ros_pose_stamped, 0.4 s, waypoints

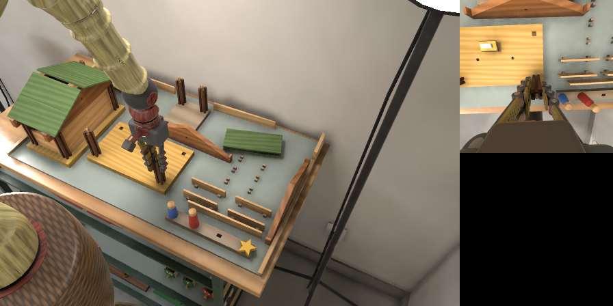R 469 54 122, 1 0 -100, 27 -96 1, 21. Base. Camera 95 -572 1025, 47 43 -77, 68 -73 0
pose: {position: {x: 0.4685, y: 0.0543, z: 0.1217}, orientation: {x: 0.990, y: 0.139, z: 0.006, w: 0.003}}
gripper: {position: 0.0212}
base: {forward: 0.0000, left: 0.0000, turn_left: 0.000}

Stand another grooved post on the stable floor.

pose: {position: {x: 0.4687, y: 0.0545, z: 0.1137}, orientation: {x: 0.990, y: 0.139, z: 0.003, w: 0.006}}
gripper: {position: 0.0004}
